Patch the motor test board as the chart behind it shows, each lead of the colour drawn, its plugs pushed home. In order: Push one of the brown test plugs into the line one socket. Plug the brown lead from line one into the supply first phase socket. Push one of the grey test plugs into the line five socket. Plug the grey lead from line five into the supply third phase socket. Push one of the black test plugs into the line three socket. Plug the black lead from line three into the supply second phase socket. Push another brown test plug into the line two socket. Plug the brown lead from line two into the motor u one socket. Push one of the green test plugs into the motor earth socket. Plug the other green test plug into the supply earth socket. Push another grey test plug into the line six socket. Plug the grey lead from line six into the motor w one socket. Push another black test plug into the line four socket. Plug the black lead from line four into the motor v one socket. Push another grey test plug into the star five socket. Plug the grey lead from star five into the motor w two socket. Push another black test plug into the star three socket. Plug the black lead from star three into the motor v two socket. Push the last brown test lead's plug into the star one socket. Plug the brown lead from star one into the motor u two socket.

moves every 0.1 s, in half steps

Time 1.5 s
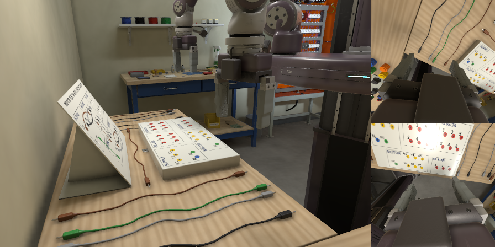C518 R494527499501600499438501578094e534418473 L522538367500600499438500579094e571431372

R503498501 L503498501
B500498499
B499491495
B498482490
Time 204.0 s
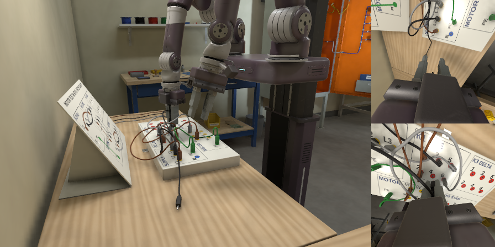C518 R481574474501600501424500565012e498452492 L501550414472595489591530528030e538431432

R501500502e499500503 L481504376490496471540e445516433
L481510380499494475525
L482522394509496480500
L484538409515500486500
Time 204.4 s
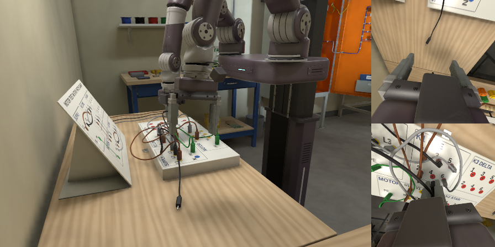C518 R481575474501600501424500565012e498452493 L498552388492598485595513530093e530437417

L486556431518502491500
L489568451517502494500
L492564467511502495500
L494546483506502499500
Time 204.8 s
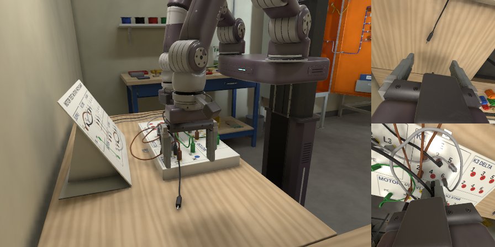C518 R481575474501600501424500565012e498452493 L496565374499600498595502530093e526453405

L498524492
hold
L501500502
hold
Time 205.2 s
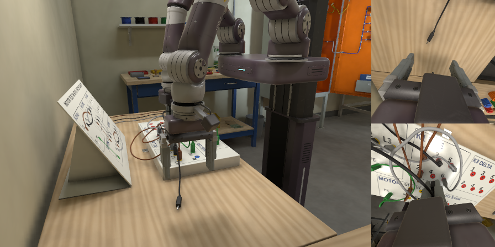C518 R481575474501600501424500565012e498452493 L495570372499600500596501529093e525457403

hold
hold
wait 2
L500496504
hold
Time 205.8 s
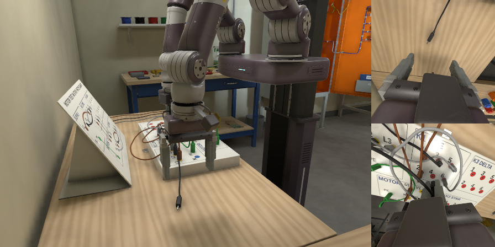C518 R481575474501600501424500565012e498452493 L495570372499600500596501529093e525457403

hold
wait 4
R502510503 L500504507500504500460
R502522503 L494514513500512500460
R502526503497502499500 L486530520500522500460
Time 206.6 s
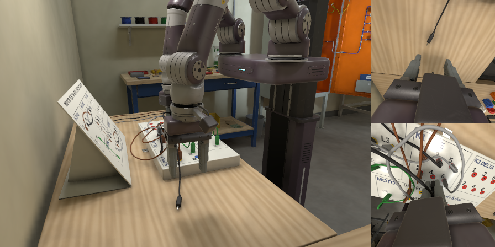C518 R481576474501600501424500565012e497454492 L495571373499600500596501527061e524458404

R501522502 L481544526499530498470
R500518500 L477550531497536499500
R500514500 L478548530498534501500
R500508500 L484534524499526503500
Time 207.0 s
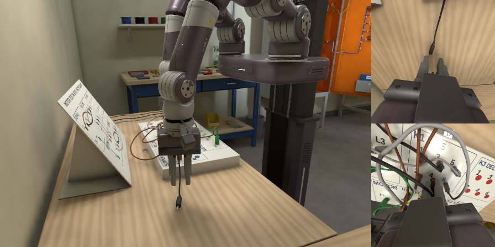C518 R481581474501600500424501565012e496458491 L489582379500600499600500502023e519466405

R501504502 L492520517500516500500
R502504503 L495508508500508500500
hold
hold
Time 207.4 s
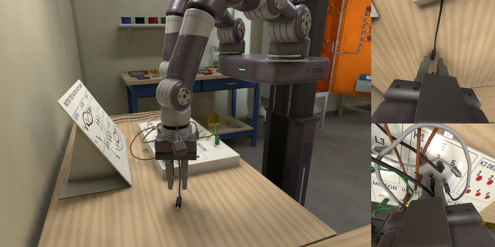C518 R481582474501600500424501565012e496458491 L488585381500600500600500494023e517469406

hold
hold
R502510503 L500506496498500501507
R502520503 L500516488
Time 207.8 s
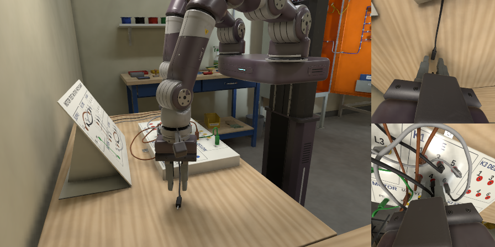C518 R481583474501600500424501565012e496458491 L488586380499600499600500494031e517470406

R502524503 L499530479
R502522503 L497540476
R502524503 L498542485
R502518503 L499536494
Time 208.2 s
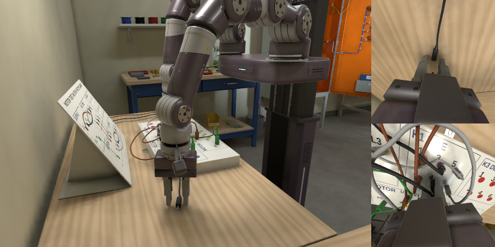C518 R481584474501600500424500566012e495460490 L488594376500600499600500494030e517479403

R502518503 L499526498
L500516500
L501506502
hold
hold
